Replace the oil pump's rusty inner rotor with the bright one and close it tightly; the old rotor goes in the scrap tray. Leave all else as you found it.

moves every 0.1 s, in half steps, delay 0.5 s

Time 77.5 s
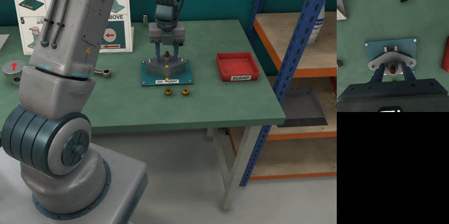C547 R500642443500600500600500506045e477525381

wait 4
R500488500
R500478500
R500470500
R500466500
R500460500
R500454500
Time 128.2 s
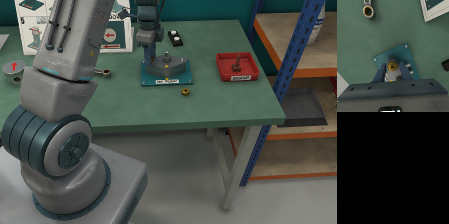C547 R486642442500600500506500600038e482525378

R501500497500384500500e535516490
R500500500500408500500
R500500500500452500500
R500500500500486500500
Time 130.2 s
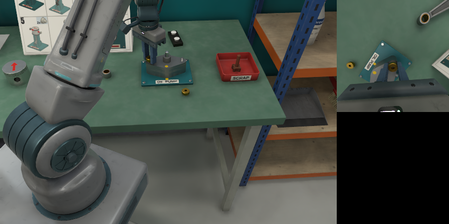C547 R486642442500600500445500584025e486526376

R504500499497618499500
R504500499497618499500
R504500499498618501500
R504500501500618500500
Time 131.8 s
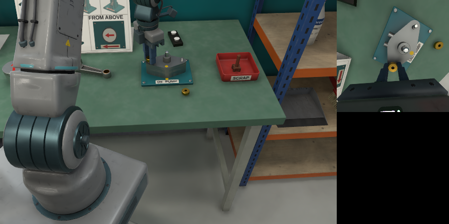C547 R486642443499600500549500413025e457524385

R504500501499616498500
R504500501499618498500
R504500501499618498500
R504500501501618497500e451526518
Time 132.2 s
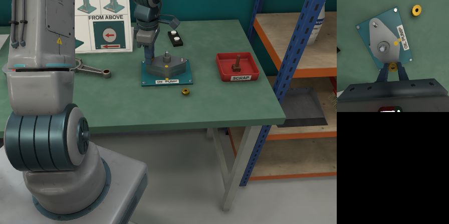C547 R485642443499600500459500409025e447526388

R504500501501618497500
R504500501501594497500
R504500501499548498500
R504500501499514498500
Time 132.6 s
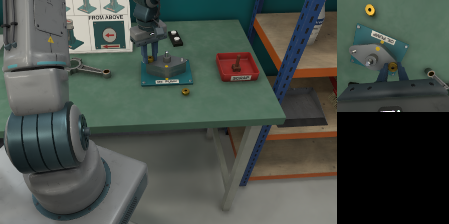C547 R485642443499600500405499468025e439530391

hold
hold
R504500501501500497515
R504500501501500497513
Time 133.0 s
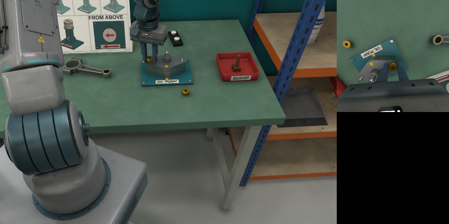C547 R485642443499600500408499538025e432534393

hold
hold
R498500501498474501500
R500500500498430501500
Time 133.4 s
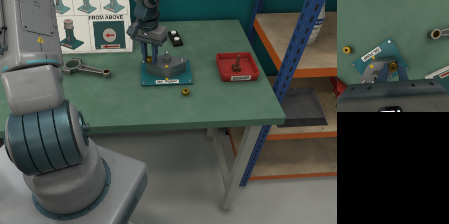C547 R485642443499600500408500540026e432534393

R500500500500396500500
R499500498500384500500
R500498500500384500500
R500500500500384500500
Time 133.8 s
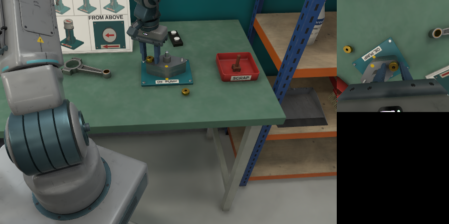C547 R486642443500600500408500539037e432534393

R502500499498384501500
R500500500498384501500
R500498500500384500500
R500498500501382502500
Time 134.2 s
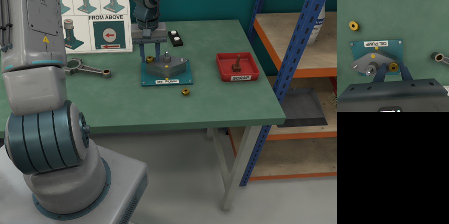C547 R486642443500600500405500470037e440529390

R501498497498382501500
R502500499500384500500
R500500500500384500500
R500500500500384500500
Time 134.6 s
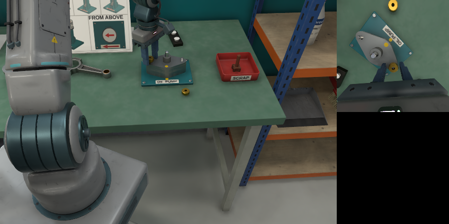C547 R486642443500600500448500414037e446527389

R500500500500384500500
R500500500500384500500
R499500498498384501500e533498490
R500500500498384501500
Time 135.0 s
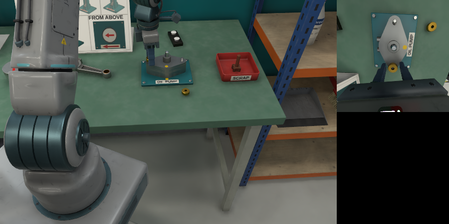C547 R486642443500600500538500408037e457524385

R500500500500384500500
R502498499500384500500
R500498500500382500500
R500500500500382500500
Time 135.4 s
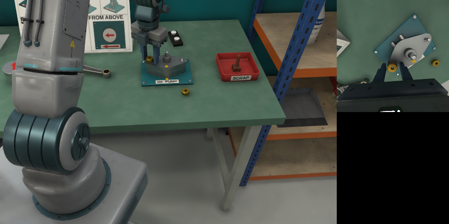C547 R486642443500600500590500456037e463523383

R500500500500384500500
R500500500500384500500
R500500500500384500500
R500500500500384500500
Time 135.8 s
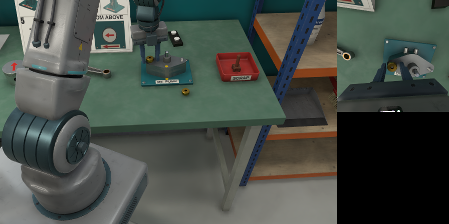C547 R486642442500600500589500546037e472523381

R499500498501384502500
R500500500501384502500
R502500499500384500500e535510490
R500500500502384499500
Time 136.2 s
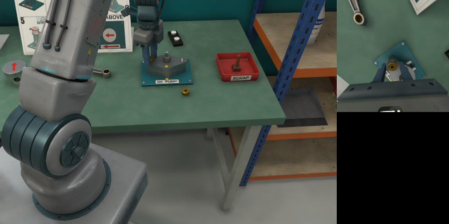C547 R486642443500600500526500597037e480524378

R498498501502382499500
R499500498500382500500
R502500499500408500500
R500500500500452500500
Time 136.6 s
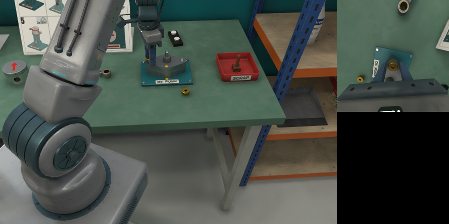C547 R486642442500600500447500585037e488527376

hold
hold
R500500500500502500462
hold
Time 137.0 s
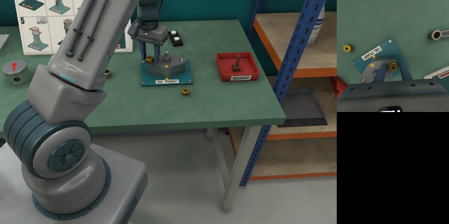C547 R486642442500600500402500519037e496530374

hold
hold
R502500499500526500500
R502500499500568500500
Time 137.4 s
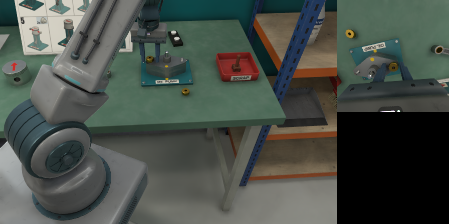C547 R486642442500600500400500507037e496530374

R502500499500604500500
R502500499500616500500
R504500499500618500500
R504500499500618500500
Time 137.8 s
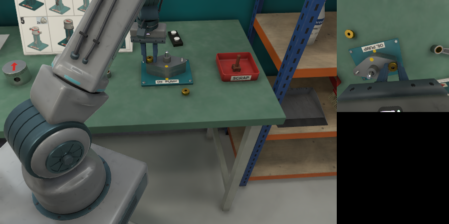C547 R486642442500600500400500507024e496530374

R504500499500618500500
R504500499500618500500
R504500499500618500500
R504500499498618501500
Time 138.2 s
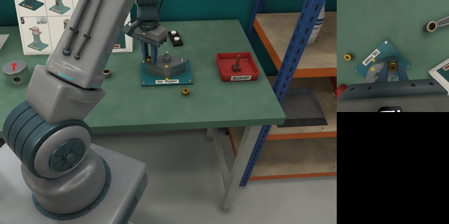C547 R486642442500600500429500571024e488526376

R504500499498616501500
R504500499498616501500
R504500501500618500500
R504500501498618501500
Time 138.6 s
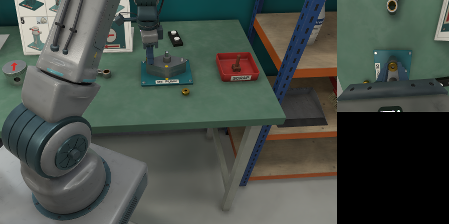C547 R486642442500600500505500600024e480524378

R504500501498618501500
R504500501500618500500
R504500501499618498500
R504500501500618500500
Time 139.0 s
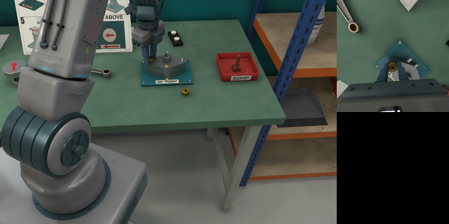C547 R486642443500600500577500564024e472523380

R504498501500616500500
R504498501500616500500
R504498501500618500500
R504498501499618498500
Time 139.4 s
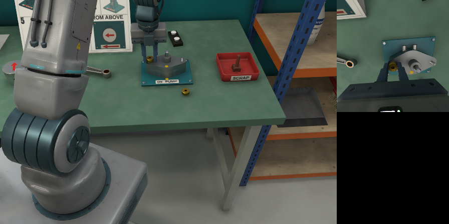C547 R486642443500600500600500497024e467523382

R504498501499618498500
R504498501500618500500
R504498501499618498500
R504498501499616498500
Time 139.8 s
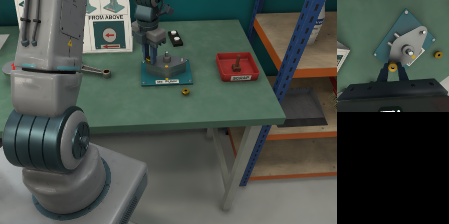C547 R486642443499600500558501418024e457523385

R504498501499616498500
R504498501499618498500
R504498501499618498500
R504498501501618497500e450524516
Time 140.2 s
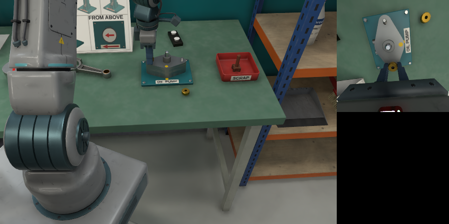C547 R485642443499600500478500402024e449525387

R504498501502620499500
R505498502502622499500
R505498502501596497500
R504498501501552497500
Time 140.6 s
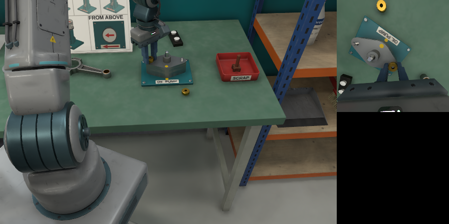C547 R485642443500600500414499449024e441529390

hold
hold
R504500499499500498515
hold
